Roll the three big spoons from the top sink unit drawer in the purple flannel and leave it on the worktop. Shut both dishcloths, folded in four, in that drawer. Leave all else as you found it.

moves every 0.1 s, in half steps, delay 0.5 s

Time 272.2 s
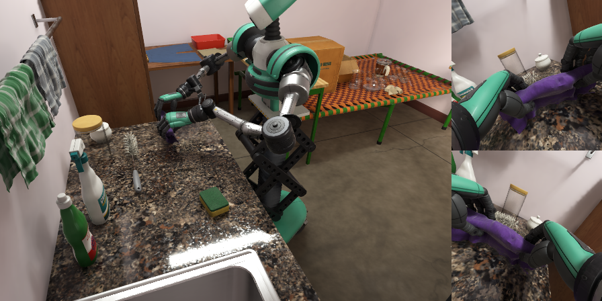C535 R422657537467584456419452468014t514530625i521561626m503557626r488550622l472552610e473635650 L431657509447583514584549525015t516470624i521441624m504439624r488440622l472439610e536624445

Rt502512497i499491498m500495498 L500498500i500504499
Rt502509498i499493498 Lt500489497r500504499l502502499
Lt500489497m500502500l502503499
R502500501500500500500i499492498r500499500
Ll501501500
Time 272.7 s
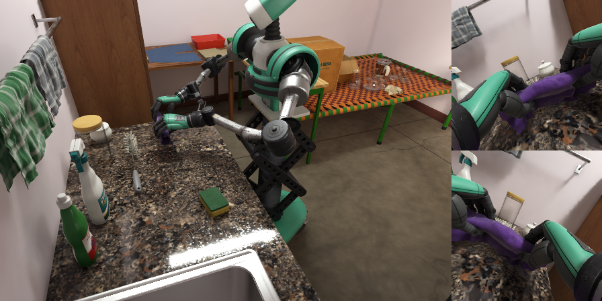C535 R417657535456576453426439471013t514530625i522560626m504556626r488550622l472552610e474638649 L426657507435576511576561522014t516469623i521441624m504440624r487440622l471439610e537628447

Lt500489497i500503499
R500500500t502510498l500499500 Ll501501500
hold
hold
Rt502510498 Lt500489497
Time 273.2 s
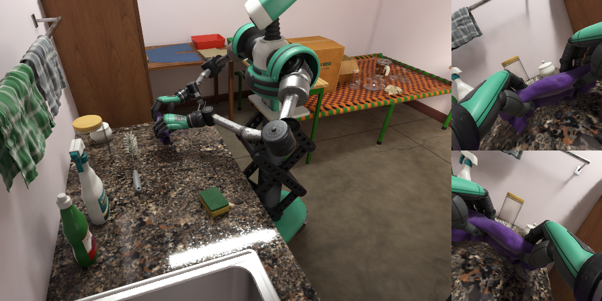C535 R417657535455576452427439471014t514529625i522560626m504555626r488550622l472552610e474638649 L426657507435575510575562522010t516468624i521443624m504442624r487442622l471440609e537628447

Lm500501500l502502499
Rr500499500
Lt500489497
Rm500497499 Ll501501500
hold
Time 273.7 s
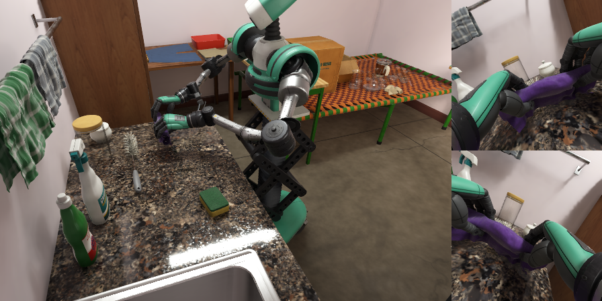C535 R417657535455576452427439471013t514530625i522561627m504554626r488549622l472551610e474638649 L426657507435576510576562522009t516468624i521445623m504443624r487442622l471440610e537628447

Lt500488497
Rt501511498i499491498
R504504502500500500500m501497499l500499500 L504502502i500502500
R509510504499502502500i499490497 L509508504498500504500
R512514504498502504500m500496499r500499500 L512514504m500501500
R514516503497500505500t502509498i499489497l500499500 L513516505500500504500i499503500
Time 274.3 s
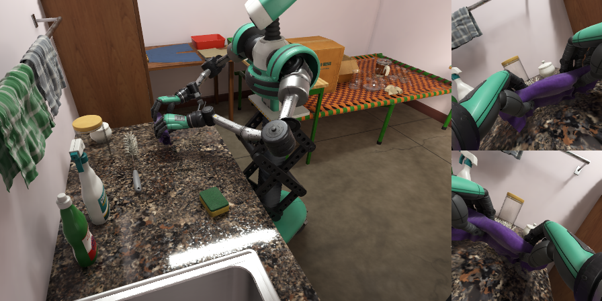C535 R417657535455576452427439471012t514530625i522561627m504554626r488548622l472551610e474638649 L426657507435576511576562522008t516467624i521445623m504443624r487442622l471439609e537628447

R513516505i499490497 L513514505500498504500
R515514505499500502500 L513512505t500488496m501502499
R515510505t501510497i499490497m501497498 L515510505i500503499
R515510505 L515510505r501503499
R517510506 L515508505m500501500
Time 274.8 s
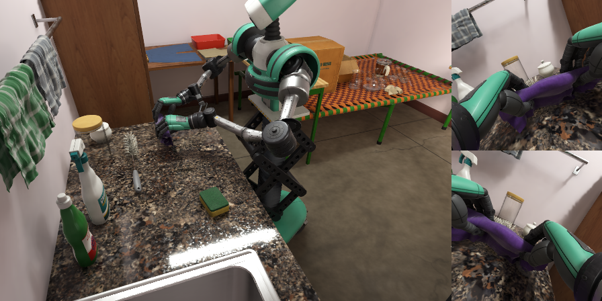C535 R418659536454575452427437472010t514532625i522561627m504553626r488548622l472550610e476639650 L428659508434575510575563521008t516467624i521445624m504443624r487442622l471439610e538629447

R517510506t501509498 L515508505
R517508506 L517508506e506498496
R519508507 L517508506
R519508507 L517506506
R519508507e504498509 L519506507
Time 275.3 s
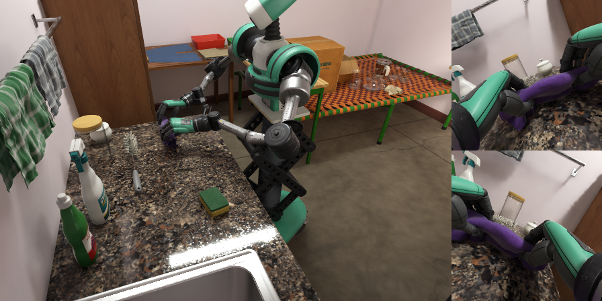C535 R422662537452573452429435472008t514533625i521560627m504552626r488547622l472549610e479641651 L431662509433574510574564522006t516466624i521446624m505445624r487442622l471439610e540631448

R520508505e504498509 L520506505
R518506505e507500508 L518506505
R513504505e506500505 L512502504
L505500503
L502500501
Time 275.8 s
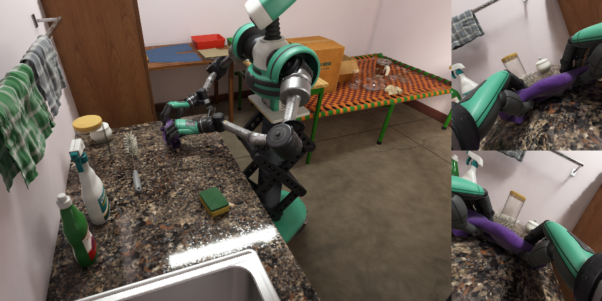C535 R426665539452573452429435472008t514533625i521560627m504552625r488547622l472549610e482642653 L436665511433574510574564522005t516466624i521446624m504445624r487442622l471439610e542631447

hold
hold
R500500500501500494500 L500498500502500496500
R498500499505500487500 L498500499504500488500
R496498500507498481500m500497499 L495500497507500481500
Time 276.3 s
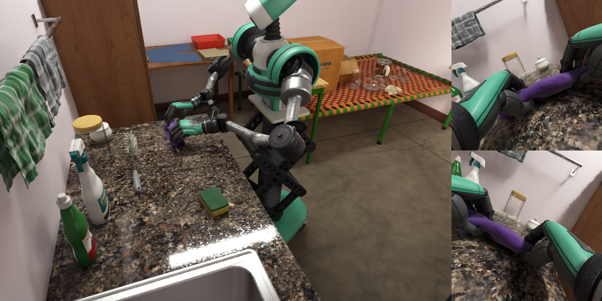C535 R430666540452573452429435472008t514533625i521560627m504552625r488547622l472549610e483642654 L439666512433574510574564522006t516466624i521446624m504445624r487442622l471439610e544632447

R496498500508498479500 L495500497508500479500
R496498500506500479500 L494500499507500481500
R496500498506500479500 L495500497507498481500
R496500498508500479500 L495500497508498479500
R496500498508500479500 L495500497506500479500
R496500500505498485500 L496500498505500485500
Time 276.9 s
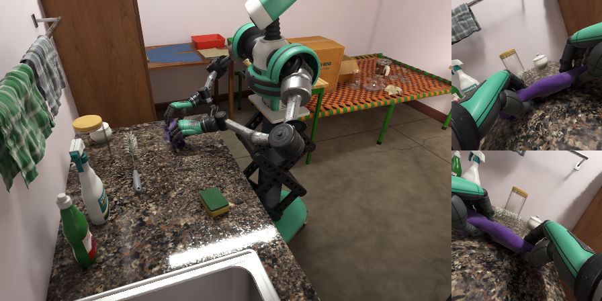C535 R430667540459578453424442470007t514533625i521560627m504552625r488547622l472549610e481641654 L439667512439578512579558523005t516466623i521447624m504446624r487442622l471439610e543631447

Lt500489497
R502498501501500498500
Ri500490497
Rt501509498
hold
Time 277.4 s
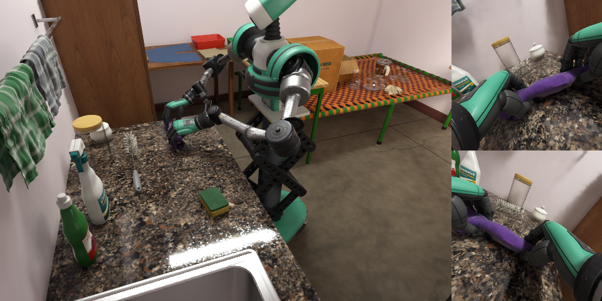C535 R429667539474587458415459467006t514534625i521560627m504551625r488547622l472549610e476637652 L438668511455587517588540526004t516465623i521447624m504446624r487442622l471439610e540627446

Rm500497499
Rt501510497i499489497
R500498500501500498500t501508497i499491497m500499499r500502500l500502500 L500498500499500497500t500491498i500500499m500499501r500502499l502501500
R500498500501500494500t501502499i499497498m500506500r500508500l499508500 L498496499501500494500t499498500i500495501m500495501r500497499l502498500
R498498499502500492500t501496499i499504498m500512500r499519502l499519501 L498496499503498490500t499505501i500489502m500490502r500493500l502495500
R498496499504500491500t501494500i499506498m500513500r500513500l500514500 L498496499504498491500t499507501i500489502m500490501r500493500l502494499
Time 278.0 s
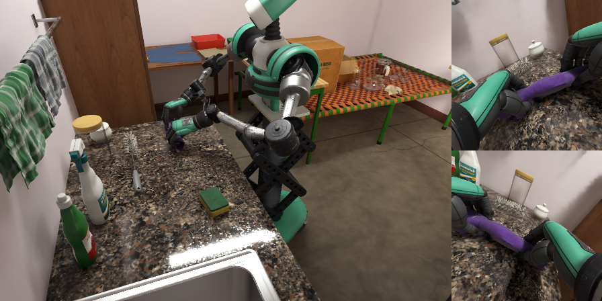C535 R429667539477589459413463467006t514534625i522560627m504551625r488547622l472549610e475636652 L438668511457588518589538526004t516465623i521447624m504446624r487442622l471439610e539626446

R497496501504500491500t501494500i500506499m500511500 L498496499504498491500t499507501r500494500l501495499
R498496499504500491500t500495500m500505500r500504499l501504499 L498496499502500492500e490486497
Rt500498500i500501500 L500496500501500494500t500502500r500499500l501498500
Rt500501500r500503500 Lt500500499l501500500
R499500502501500498500t500501500 Lt500499500l500501500
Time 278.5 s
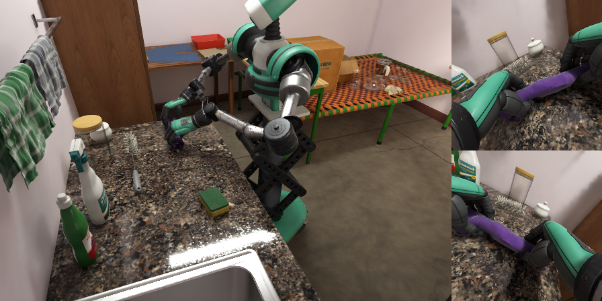C535 R429667539480590460412466466009t515534624i521560626m504555625r487555622l471557610e475636651 L438667511461590519590534527010t516466624i521442625m504441625r487439621l471436610e538626446

Lt500498500
R500498500
hold
Rt500499500i500501500m500501500r500502500l501502500
Rt500493500i500506500m500507500r500507500l501507500 L500500500501500498500t500506500i500494500m500495500r500495500l500495500
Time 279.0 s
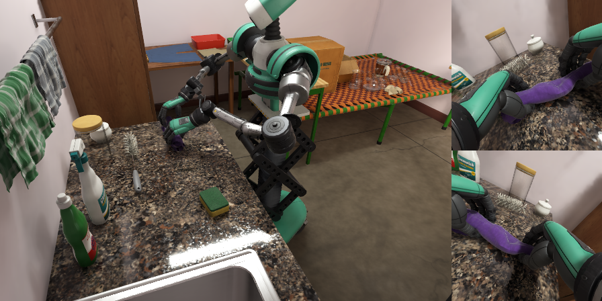C535 R429667539486592463410472465023t515527624i521566625m504565625r487566622l472568609e473635650 L438667511466592521592528528024t515473624i521435626m504434625r487434622l473431609e536623445

R500498500499500497500t500486500i500512500m500513500r500511500l500512500 L500500500502500496500t500513499i500489500m500489500r500489500l501487500
R500498500500500496500t500483500i500516500m500517500r500515500l500516500 L500498500502500496500t500517500i500484500m500484500r500485500l501485500
R499498502502500496500t500486500i500514500m500514500r500513500l500514500 L499498502500500496500t500515500i500485500m500485500r500485500l500485500
R500498500502500496500r500510500 L499498502501500494500
R500498500503500495500 Ll500496500
Re492490498 L502498501502500496500
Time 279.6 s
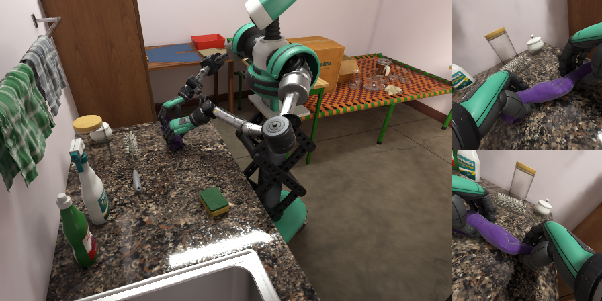C535 R429666539486592463410473465026t515526624i521567625m504567625r487568622l473570609e473635650 L438667511466592521592527528024t515473625i521434626m504434625r487433622l472431609e536623445

R500498500500500496500 L502498501503500495500i500499500
R500500500501500494500
R500498500 L500498500502500496500
R500498500502500496500 L500498500502500496500
R500498500503500495500 L498496499503500495500
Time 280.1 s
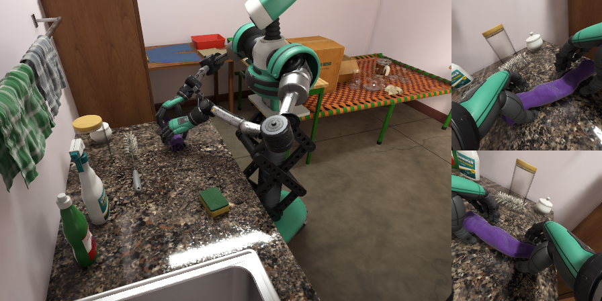C535 R429666539490593464409477465061t515508624i521585625m504585625r487585622l472588609e472634649 L438667511470593522593523528061t515491625i521416626m504415625r487415622l472412609e535623446

hold
hold
hold
R501474503501498498500 L505476498499502497500
R501450507502496496500t500504500i500497500m500497500r500498500l500499500 L508450497500504496500t500498500i500502500m500503500r500503500l500503500
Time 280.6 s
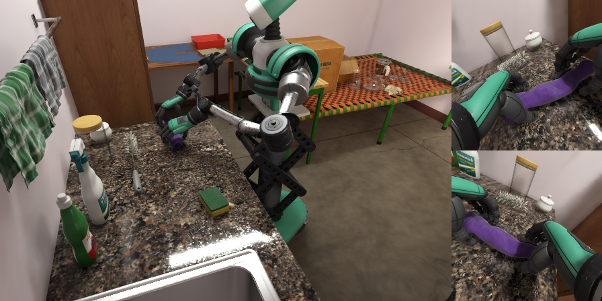C535 R429666539494593465408481465062t515508624i521585625m504585625r487586622l473588609e471632649 L439666512474594524594519529062t515492625i521415626m504415625r487415622l473412609e535622445

R502438510504496497500t500506500i500494500m500495500r500495500l500496500 L506438496500506496500t500496500i500504500m500505500r500505500l500505500
R503440508503494499500 L508438497497508496500m500505500
R503440513504488506500t500504500i500498500m500499500r500496500l500495500 L511440492492514503500t500496500i500504500r500503500l500503500
R504440518504480513500t501515499i500493500m500497500 L513440491487520509500t500500499i500500499m500501500
R506442519506478519500t500502500i500498500m500499500 L516442490485522512500t500492499i500504499m500503499e524464483
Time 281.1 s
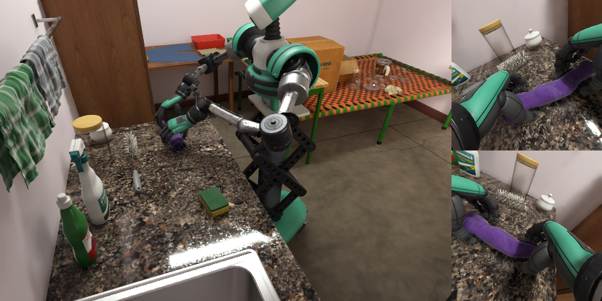C535 R429664539496594466408483464062t515508624i521585625m504585625r487586622l473588609e470632649 L439665511476594525594517528062t515492625i521415626m504415625r487415622l473412609e534621445

R506442519505478521500t501511499i500493500m500495500 L516442490485522512500t500499500i500501500m500501500
R505442521505478521500t500493500i500503500m500500501 L517442488483522512500t500493500i500504500m500502500
R506446519504478518500 L515446488484522510500t500502500i500500501m500499500
R504466511504486511500m500502500 L510466494490514506500
R500488504 L504486497t500503500
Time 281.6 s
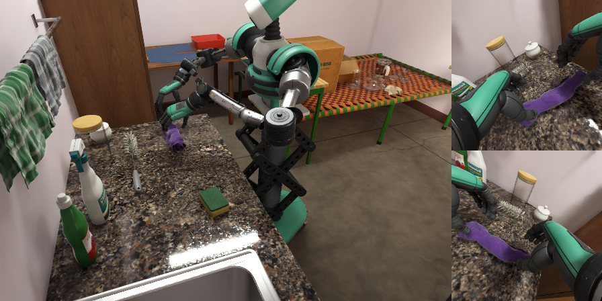C535 R430649543496595468413481455049t515516624i521579625m504581625r487581622l473582610e468624652 L441649510478595522597519517053t515488625i521420625m504420626r487420622l473418609e536614442

Li500499500
hold
hold
B499505500
B499514500
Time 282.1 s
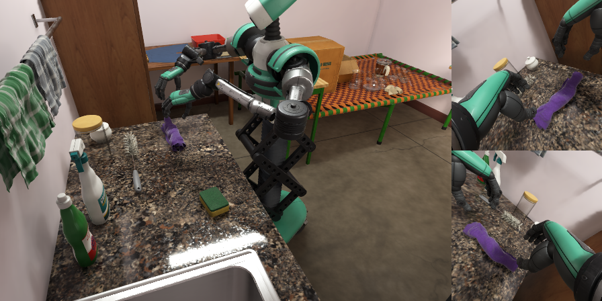C535 R431635547486595471426471439048t515515624i521579625m504579626r487580622l473582610e469617658 L445635507472595514596529497048t515485624i521421626m504421625r487420622l473418609e543606439

B499524501
B499533501
B499541501
B499548501
B499552502
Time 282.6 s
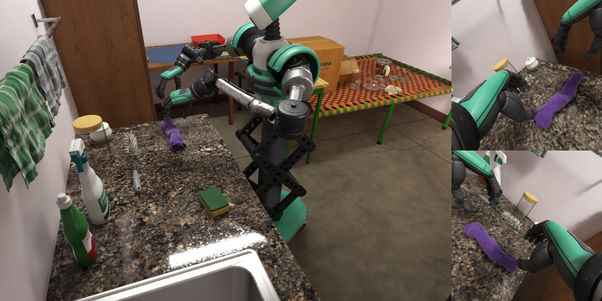C535 R431635547486595471426471439050t515514624i521579625m504580625r487580622l473582610e469617657 L445635506472595513596529497050t515486624i521420626m504421625r487420622l473418609e543606438

B498555502
B498557501
B498557501
B499554501
B499550502
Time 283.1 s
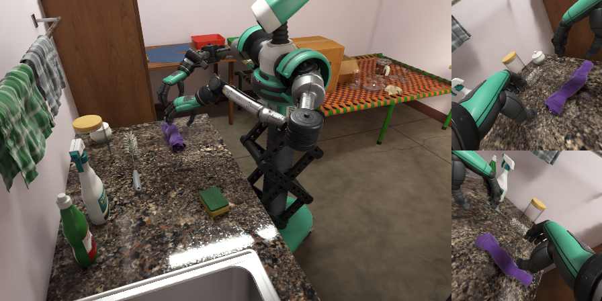C535 R437635529486595471426471439050t515514624i521579625m504580625r487580622l473582610e475617640 L452635489472595513596529497050t515486624i521420626m504421625r487420622l473418609e550606421

B499545501
B498538501
B499529501
B499519501
B500509500
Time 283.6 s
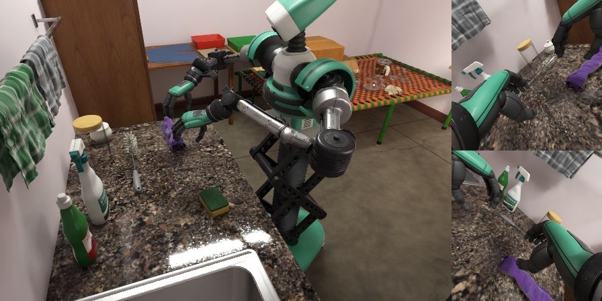C535 R448635501486595471427471438050t515514624i521579625m504580625r487580622l473582610e485617612 L463635460471595514596529497050t515486624i521420626m504421625r487420622l473418609e561606394

hold
hold
hold
hold
hold
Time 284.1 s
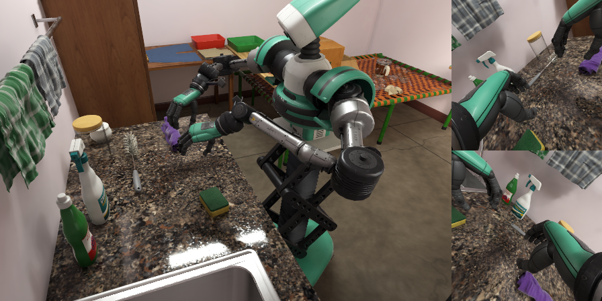C535 R455635483486595472427471438050t515514624i521579625m504580625r487580622l473582610e491617595 L470635442471595514596529498050t515486624i521420626m504421625r487420622l473418609e568606377

L501500498
hold
hold
R493492501491510496500t500503500i500497500m500497500r500496500l500498500 L496492496509490500500t500497500i500503499m500503500r500503500l500503500
R487486498483520489500t500508500m500498500l500497500 L490486488519480503500t500492499i500505499m500502500
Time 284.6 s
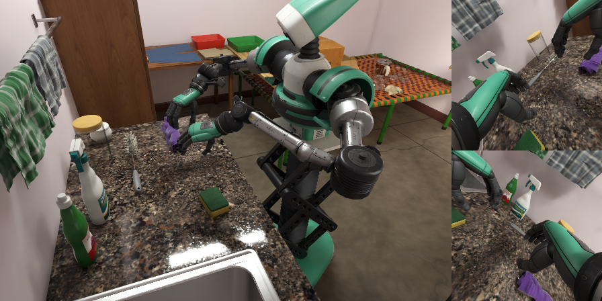C535 R454635483486595471427471438050t515514624i521579625m504580625r487580622l473582610e491617594 L469635443472595513596529498050t515486624i521420626m504421625r487420622l473418609e568606376

R486484497479526487500t500503500i500498500r500498500l500500499 L489482486523474503500t500498500i500502500l500501500
R486484497482526487500t500507500i500497500m500498500r500499500l500499500 L488482487525474504500t500493499i500504500m500502500l500501500
R486482497481526488500t500498500i501500500m500499500 L488484487523474503500t500502500i500499500m500501500
R486482497479524487500i501500500m500499500l500499500 L488484487522474505500
R485484499479524487500i500501500 L488484487522476505500t500503501
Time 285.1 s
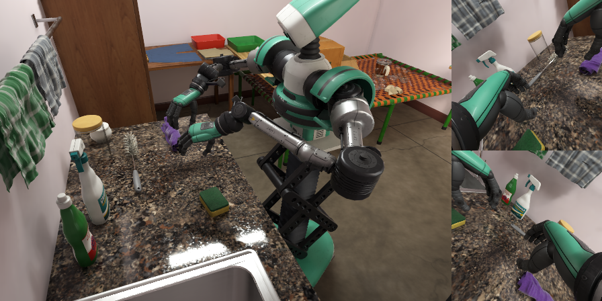C535 R454635483487594469425470441049t515515624i521579625m504579625r487580622l473581610e491618594 L469635443471595515596529501049t515486624i521421626m504421625r487420622l473418609e568606376

R485484499479526487500 L488484487523476503500
R486484497481526488500 L488484487523474503500
R486484497481526488500 L488484487523474503500
R486484497479526487500 L488484487522474505500
R486484497479524487500 L488484487523474503500
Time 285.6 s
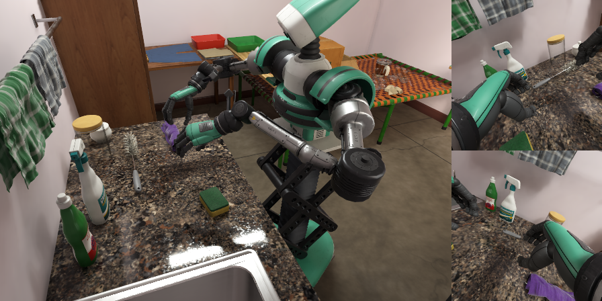C535 R450630482489589455411471465042t515519624i521576625m504577625r487577622l473579609e491620593 L465630439464589527591529529042t515481624i521424625m504424625r487423622l473421609e569608376

R486484497481524488500 L489484490523476503500
R488484496481524488500e491506482 L489482490522476505500
R488484496479526487500 L489484490522474505500e487500503
R487484495480526486500 L489484490523474503500
R486482497481526488500 L489484490523476503500
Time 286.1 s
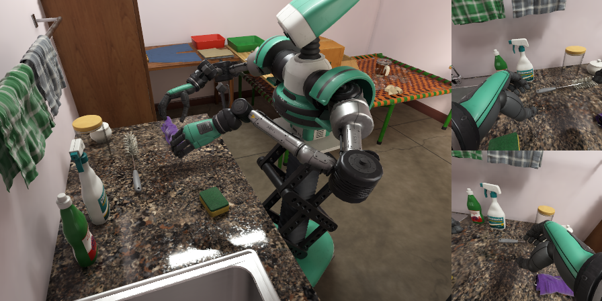C535 R446625481486581442403478492043t515518624i521576625m504577625r487577622l473579609e490623590 L462626436454581536581522555044t515482625i521423625m504424625r487423622l473421609e568609377

R486484497481524488500 L488486489523476503500
R487484495479524487500 L488484487523474503500
R487484495479524487500 L489484490523474503500
R488484496481526488500 L489484490523476503500
R488484496481526488500 L489484490522476505500
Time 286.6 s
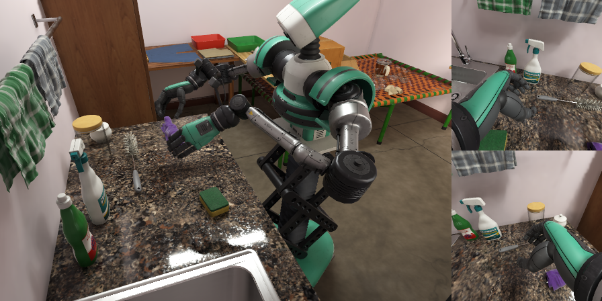C535 R442621480481571432402490518043t515518624i521576625m504577625r487577622l473579609e488626585 L458621434443571540565510575044t515482625i521423625m504424625r487423622l473421609e564610377

R487484495479526487500 L489484490522474505500
R487484495479524487500 L489484490523474503500
R487484495481524488500e491500469 L488484492523476503500
R487484495481524488500t500502500i500498500m500498500r500498500l500498500e491498469 L487484491521476502500t500498500i500502501m500502501r500503500l500502500
R483480494480522490500t500506500i500497500m500499500 L485482490520478505500t500496499i500501500m500501500
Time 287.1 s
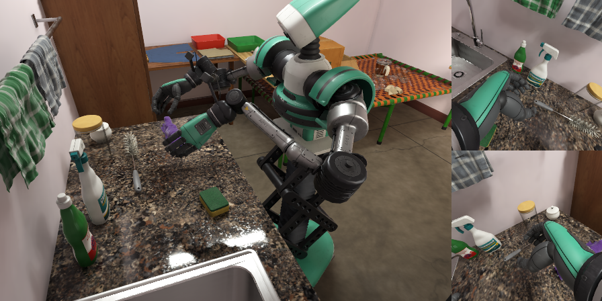C535 R438617479472561426409506540043t515518624i521576625m504577625r487577622l473579609e486629577 L455617431432561541546493588044t515482625i521423625m504424625r487423622l473421609e560612379

R477476493482518495500t500502500i500498500m500498500 L478478487515484510500t501489498i500505499m500502499r500502500
R462468487482506509500t500506500i500497500m500498500 L462468483508494520500t500499500i500501500m500501500e492498503
R446460482484496523500t500498500i500501500m500499500 L446460478500504527500t500502500e497496501
R438456480486490529500i500501500 L440456477494510530500
R438454480485488530500 L437456477490512533500
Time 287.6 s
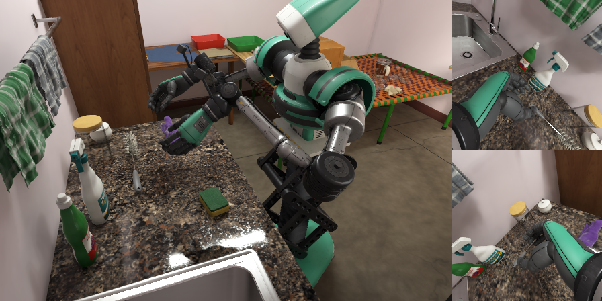C535 R434612478460550423422525557043t515518624i521576625m504576625r487577622l473579609e484630569 L451612428422551536526475593043t515482625i521423625m504424625r487423622l473421609e554613382

R438456480485488530500 L437456477492512534500
R437456479485488530500e496496498 L438456476492512534500
R437454479484490532500e494492495 L438456476492510534500e485504508
R440458481485490530500 L442460477494510530500
R464474486490494520500 L464474486496506521500
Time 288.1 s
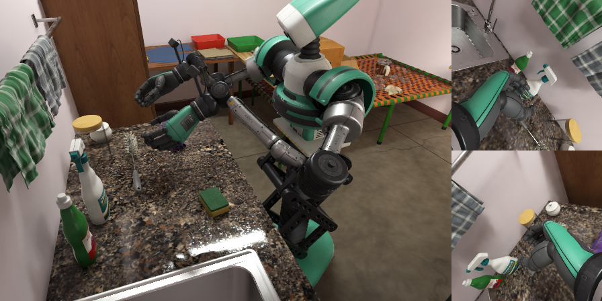C535 R423603474454534418421526556038t515521624i521574625m504574625r487575622l472577609e483630565 L440603423413534536528474593039t515479624i521425625m504426625r487425622l473423609e551613383

R488488496 L489488495
L502496501
hold
hold
hold
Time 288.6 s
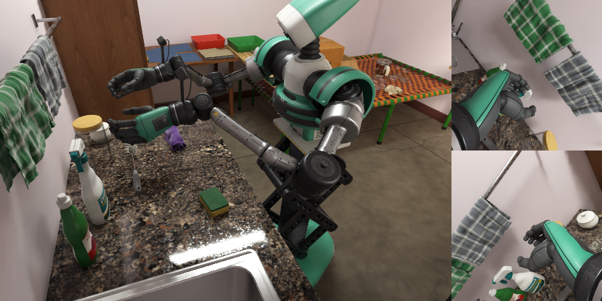C535 R406591468456510411411510545040t515519624i521574625m504574625r487575622l472577609e482629563 L423591418410511543542490590040t515480624i521425626m504426626r487425622l473423609e548615386

R498502499 L497500501
R498500499 L497500501
hold
hold
hold
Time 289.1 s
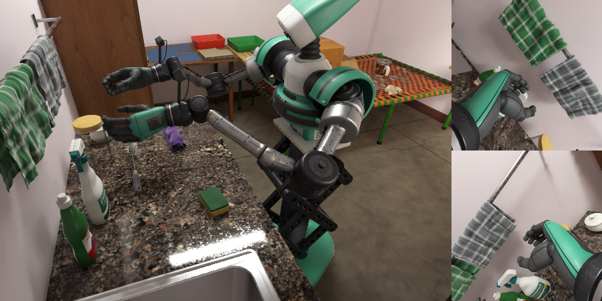C535 R405589468456507410411508544040t515519624i521574625m504574625r487575622l472577609e482629563 L422589417410507544543492590040t515480624i521425626m504426626r487425622l473423609e547616386

R482500491 L479500496
R462498481503500499500 L459500493501500498500
R454498477502500496500 L446500491
R453500478502500496500 L447500489499500497500
R454500479 L449500490500500496500e467482521
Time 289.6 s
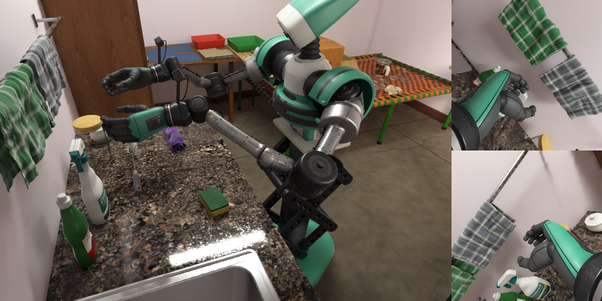C535 R404589468456507410411508544040t515519624i521574625m504574625r487575622l472577609e482629563 L422589417410507544543492590040t515480624i521425626m504426626r487425622l473423609e547616386

R456496480501500498500 L451498491e466478523
R456496480501500498500 L451498491501500498500
R454498479 L451500491
R454500479e490468466 L450500488
R454498479 L451500486
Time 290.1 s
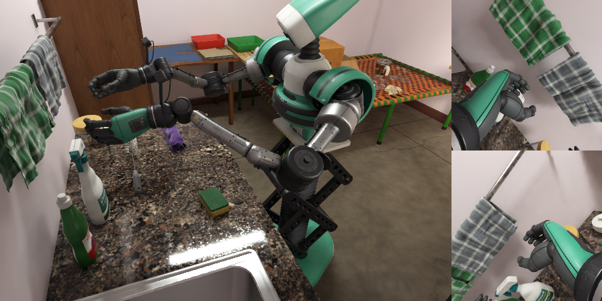C535 R395590463457509410411509544040t515519624i521574625m504574625r487575622l472577609e480625556 L411590416411509544543492590040t515480624i521425626m504426626r487425622l473423609e540615391

R454496481 L452500485
R458498481 L455500486
R474498489 L471500490
hold
hold
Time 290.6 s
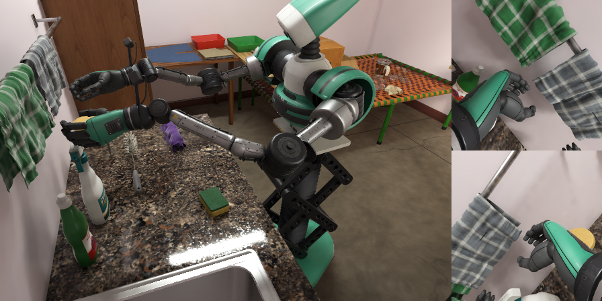C535 R382590457457510410410510543040t515519624i521574625m504574625r487575622l472577609e477618547 L397590413411510544544491590040t515480624i521425626m504426626r487425622l473423609e531610398

R502498501
hold
hold
R502490501 L502492501
R504482502 L504482502
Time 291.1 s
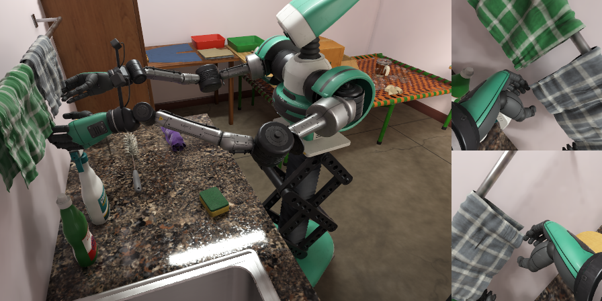C535 R375590454458510410410510543040t515519624i521574625m504574625r487575622l472577609e477612539 L389590410411510544544491590040t515480624i521425626m504426626r487425622l473423609e524606406

R504478504 L505476503
R504480504500502500500 L506478501
R507480504 L508480502
R512482504 L512482504e506490487
R513484505 L512484504
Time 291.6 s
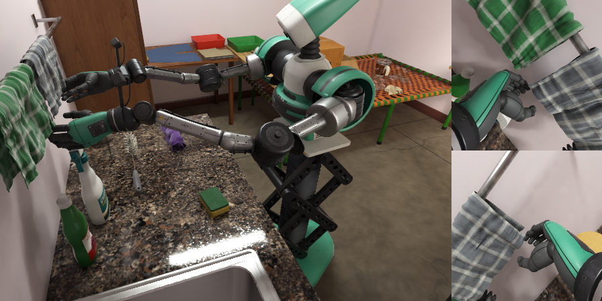C535 R375588454457510410411510544040t515519624i521574625m504574625r487575622l472577609e477612539 L389589410411510544543490590040t515480624i521425626m504426626r487425622l473423609e524606405

R512484504 L511482505
R508480502 L507480504
R505480503 L505480503
R504488502 L504488502
hold
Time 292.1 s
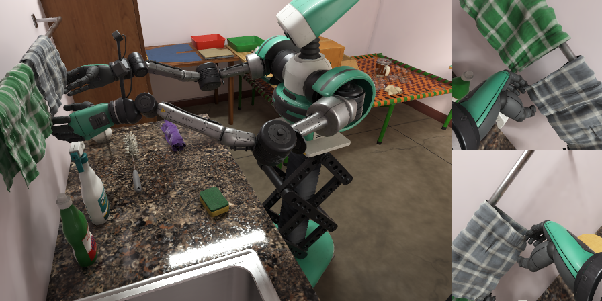C535 R377584455456510411411510544040t515519624i521574625m504574625r487575622l472577609e476611540 L391584411411510544543491590040t515480624i521425626m504426626r487425622l473423609e525604404

hold
hold
hold
hold
R503498499 L503498499
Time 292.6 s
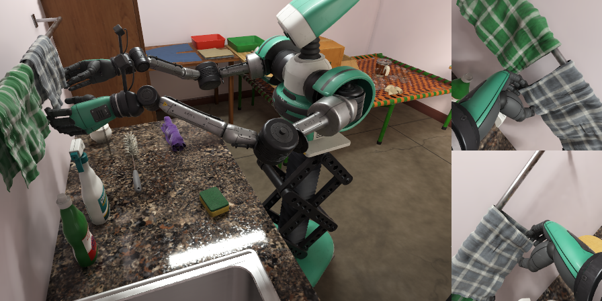C535 R378580456456510411411510544040t515519624i521574625m504574625r487575622l472577609e476610541 L393580412411510544543491590040t515480624i521425626m504426626r487425622l473423609e526602403

hold
hold
R502498501
hold
Rt500502500i500498500m500497500r500496499l500497500 Lt500498501i500503500m500503500r500503500l500502500
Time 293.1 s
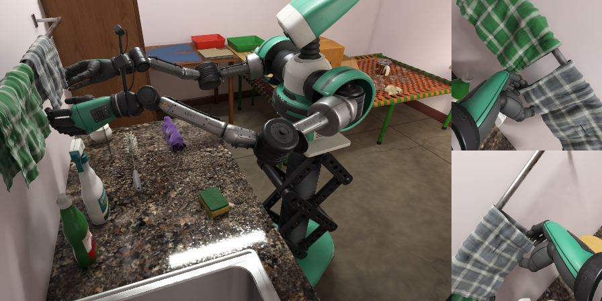C535 R378580456457510410411510544040t515519624i521574625m504574625r487575622l472577609e476610541 L393580412411510544543491590040t515480624i521425626m504426626r487425622l473423609e526602403

Rt500505500i500495500m500495500r500494499l500495500 Lt500496501i500506500m500505500r500506500l500504500
Rl500495500 Lm500505500l500504500
Rt500504500i500495500m500495500r500495500l500495500 Lt500495500i500506500m500505500r500506500l500505500
Rt500504500i500495500m500495500r500496500l500495500 Lt500495500i500506500m500505500r500506500l500505500
Rm500495500r500496500l500495500 Lt500495500i500506500m500505500r500506500l500505500
Rt500504500i500495500m500495500r500496500l500495500 Lt500495500i500506500m500506500r500506500l500505500
Rt500504500i500495500m500495500r500496500l500495500 Lt500495500i500506500m500506500r500506500l500505500
